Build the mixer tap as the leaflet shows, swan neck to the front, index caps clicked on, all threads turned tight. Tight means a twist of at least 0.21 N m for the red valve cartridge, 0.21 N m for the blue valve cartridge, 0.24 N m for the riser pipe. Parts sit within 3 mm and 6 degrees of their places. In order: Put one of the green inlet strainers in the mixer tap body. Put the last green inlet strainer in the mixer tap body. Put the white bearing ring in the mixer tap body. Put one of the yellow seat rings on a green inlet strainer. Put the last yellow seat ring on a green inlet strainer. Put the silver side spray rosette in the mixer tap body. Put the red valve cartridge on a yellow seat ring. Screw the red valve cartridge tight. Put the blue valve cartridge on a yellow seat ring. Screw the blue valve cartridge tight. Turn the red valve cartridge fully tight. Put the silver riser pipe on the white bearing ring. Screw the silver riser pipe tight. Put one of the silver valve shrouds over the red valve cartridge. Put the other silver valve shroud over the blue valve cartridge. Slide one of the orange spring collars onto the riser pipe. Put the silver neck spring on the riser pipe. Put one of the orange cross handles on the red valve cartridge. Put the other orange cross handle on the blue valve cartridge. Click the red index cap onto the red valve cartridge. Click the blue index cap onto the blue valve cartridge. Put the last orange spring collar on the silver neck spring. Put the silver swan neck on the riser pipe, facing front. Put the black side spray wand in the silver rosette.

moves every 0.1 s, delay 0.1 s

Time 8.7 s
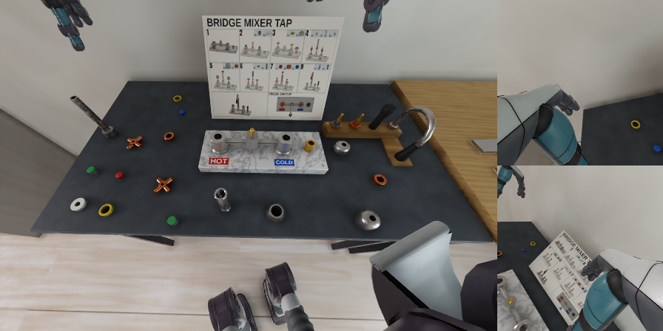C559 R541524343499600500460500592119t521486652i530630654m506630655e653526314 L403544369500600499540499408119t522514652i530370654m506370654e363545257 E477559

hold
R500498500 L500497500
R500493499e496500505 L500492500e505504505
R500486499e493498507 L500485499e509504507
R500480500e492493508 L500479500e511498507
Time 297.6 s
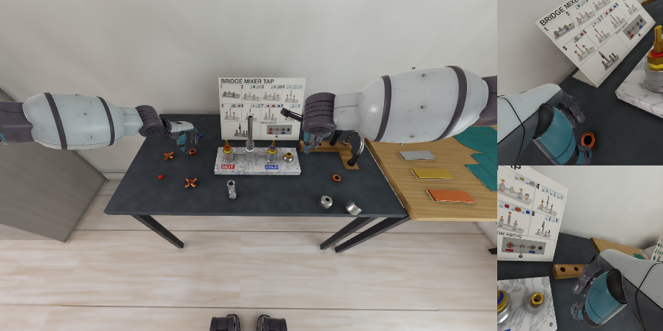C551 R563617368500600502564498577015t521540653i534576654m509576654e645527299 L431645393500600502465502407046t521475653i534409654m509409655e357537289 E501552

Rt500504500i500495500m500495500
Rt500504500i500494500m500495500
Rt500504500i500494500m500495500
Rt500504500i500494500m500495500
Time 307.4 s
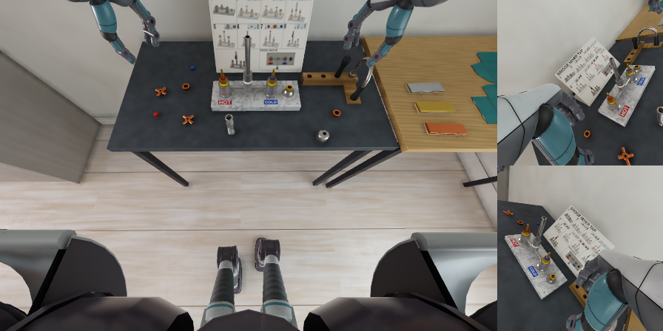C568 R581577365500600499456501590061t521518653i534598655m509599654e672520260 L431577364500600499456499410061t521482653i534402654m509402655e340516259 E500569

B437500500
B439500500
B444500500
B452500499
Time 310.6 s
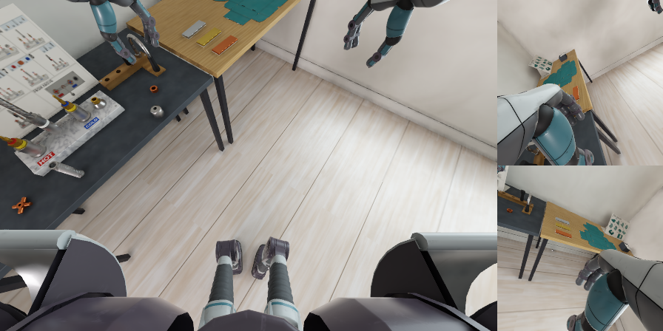C568 R581576366500600500456500590061t521518653i534598655m509599654e670521264 L431576364500600500456500410061t521482653i534402654m509402655e338516252 E500569

B500500411
B500500412
B500500413
B500500414
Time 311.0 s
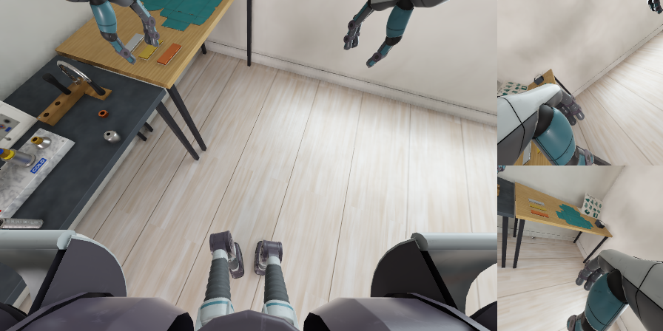C568 R581576366500600500456500590061t521518653i534598655m509599654e670521264 L431576364500600500456499410061t521482653i534402654m509402655e338516252 E500569

B500500416
B500500417
B500500419
B500500422
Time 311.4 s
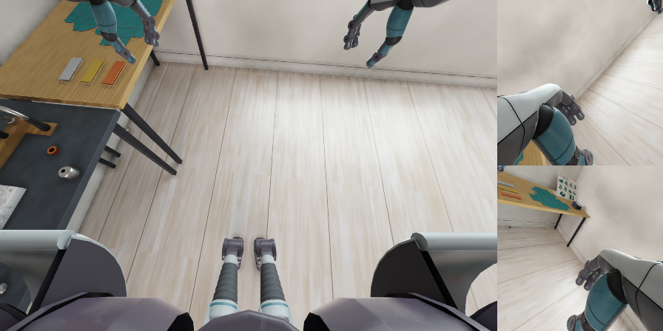C568 R581576366500600500456500590061t521518653i534598655m509599654e672521258 L431576364500600500456499410061t521482653i534402654m509402655e340516258 E500569

B500500425
B500500428
B500500431
B500500435
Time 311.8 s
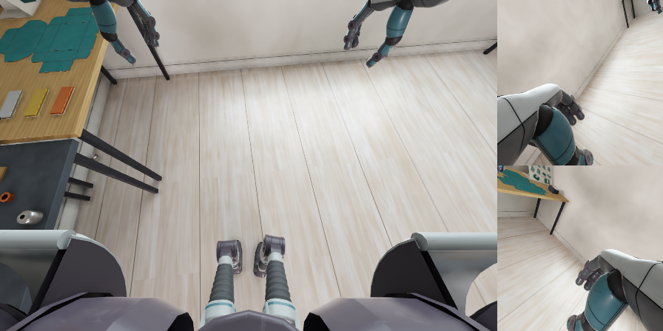C568 R581576366500600500456500590061t521518653i534598655m509599654e670521263 L431576364500600500456500410061t521482653i534402654m509402655e339516253 E500569

B500500439
B500500443
B500500447
B500500452
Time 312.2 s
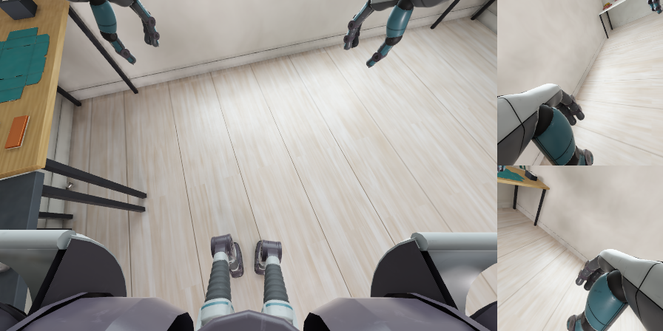C568 R581576366500600500456500590061t521518653i534598655m509599654e671521262 L431576364500600500456500410061t521482653i534402654m509402655e339516254 E500569

B500500457
B500500462
B500500468
B500500473
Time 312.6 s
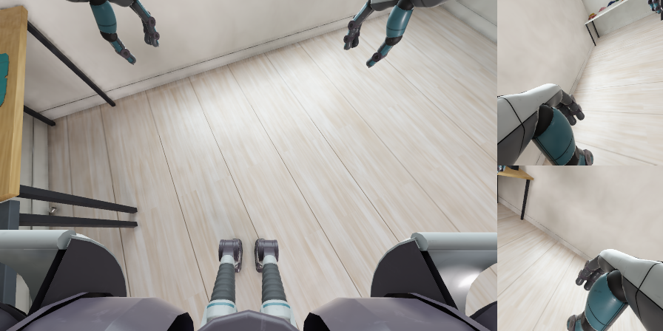C568 R581576366500600500456500590061t521518653i534598655m509599654e671521261 L431576364500600500456500410061t521482653i534402654m509402655e339516256 E500569

B500500478
B500500483
L500500500 B500500489
hold
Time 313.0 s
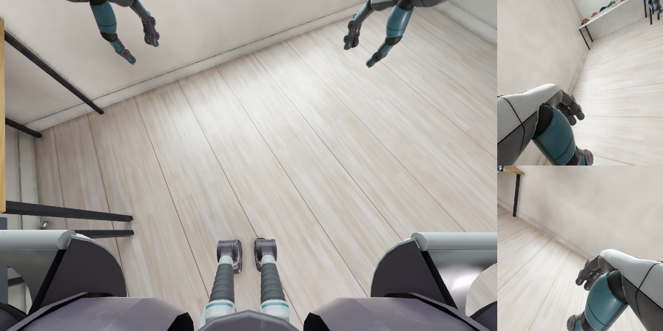C568 R581576366500600500456500590061t521518653i534598655m509599654e672521259 L431576364500600500456500410061t521482653i534402654m509402655e340516257 E500569

hold
hold
hold
hold
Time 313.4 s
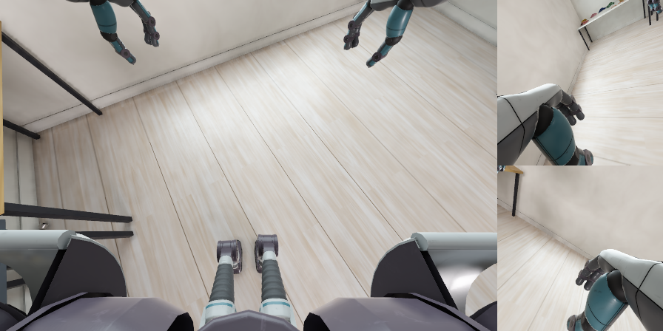C568 R581576366500600500456500590061t521518653i534598655m509599654e672521259 L431576364500600500456500410061t521483653i534402654m509402655e340516258 E500569

hold
E500489
E500465
E500439
E500427
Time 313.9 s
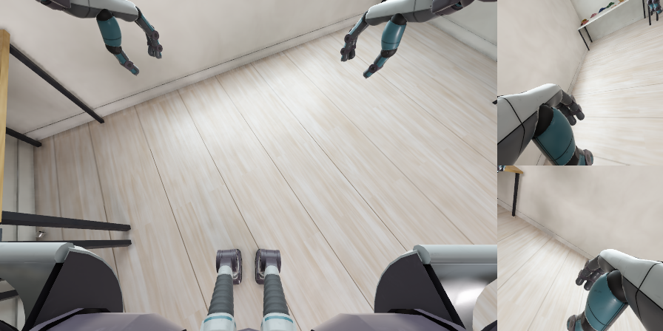C564 R581577364500600500456500590061t521518653i534598655m509599654e672522258 L431578363500600500456500410061t521482653i534402654m509402655e340517256 E500564

E500438
hold
hold
hold
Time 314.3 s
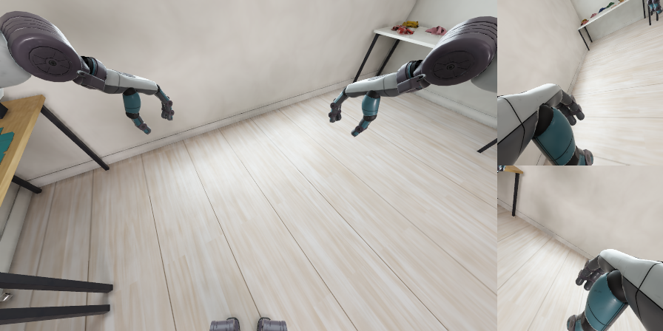C550 R580582361500600500455500589061t521518653i534598655m509599654e672526255 L430582359500600500456500410061t521483653i534402654m509402655e340521251 E500551

hold
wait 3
B500500499
B500500495
B500500489
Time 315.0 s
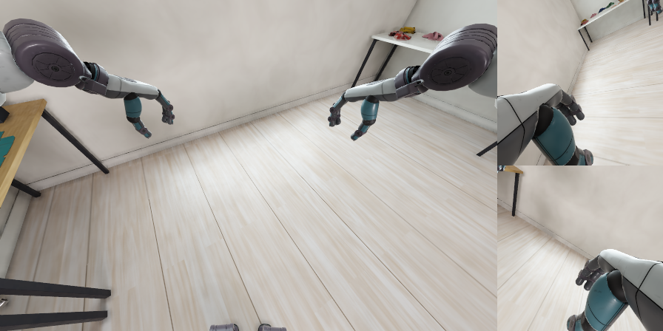C549 R580582361500600500455500589061t521518653i534598655m509599654e672526255 L430582359500600500456500410061t521483653i534402654m509402655e340522251 E500550

B500500482
B500500475
B500500469
B500500464
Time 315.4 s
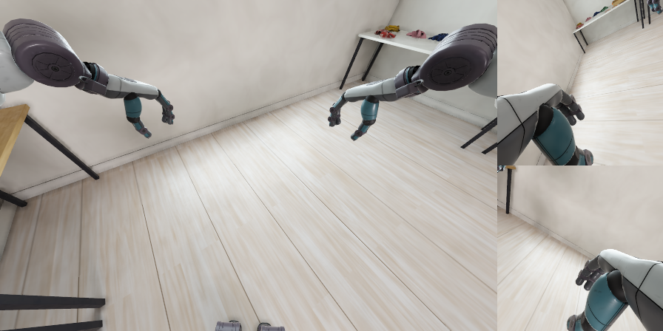C549 R580582361500600500455500589061t521518653i534598655m509599654e671526257 L430582359500600500456500410061t521483653i534402654m509402655e339522249 E500550

B500500459
B500500453
B500500448
B500500443
